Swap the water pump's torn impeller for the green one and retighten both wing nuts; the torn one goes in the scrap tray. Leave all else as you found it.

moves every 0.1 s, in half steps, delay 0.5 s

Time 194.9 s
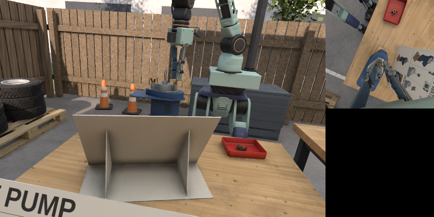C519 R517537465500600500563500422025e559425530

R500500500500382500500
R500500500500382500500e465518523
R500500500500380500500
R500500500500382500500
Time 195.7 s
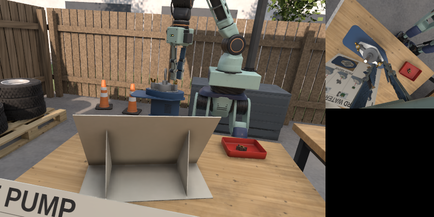C519 R517537465500600500561500579025e547431539

R502504499500394500500
R502510499500414500500
R500520500500440500500e471532508
R500528500500464500500e475528503
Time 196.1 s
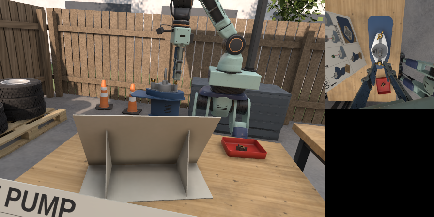C519 R517537465500600500476500597025e540436544

R500522500500484500500e486514500
Re496504498
R500500500500500500500
hold
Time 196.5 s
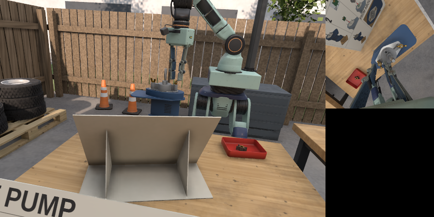C519 R517538465500600500412500547025e531445548

R500498500500500500475
hold
hold
hold
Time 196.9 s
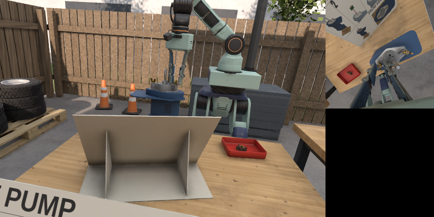C519 R517542465500600500407500537025e529447548

hold
hold
R500500500500508500500
R500500500500550500500
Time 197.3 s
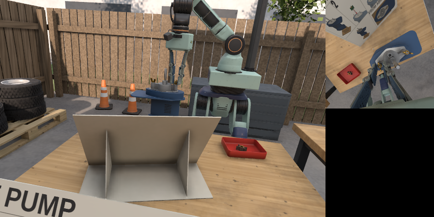C519 R517542465500600500407500537012e529447548

R500502500500594500500
R500502500500616500500
R500502500500620500500
R500502500500622500500e535468477
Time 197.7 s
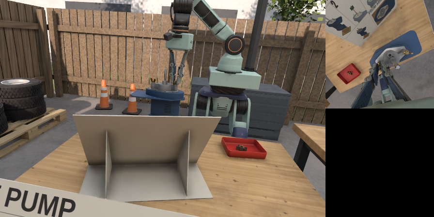C519 R517542465500600500407500538012e529446548

R500502500500620500500
R500502500502620499500
R500502500502620499500
R501502502501618502500e534480476
